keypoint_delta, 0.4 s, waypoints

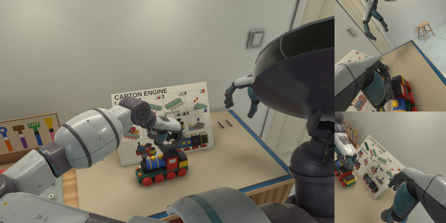R 295 568 866, -5 100 -4, -67 0 74, 76, tips 22 10 153, 34 106 155, 9 106 155. L 24 686 761, 6 100 5, -82 8 -57, 0, tips 24 -50 131, 29 -63 133, 9 -55 82. Base. Camera 822, 1 56 83, 100 -2 0

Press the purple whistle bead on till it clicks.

R499500502504500496498501502t500499500i500500500m500500500 L499490500500501499500501499t503487494i502513494m500499496 B500500500
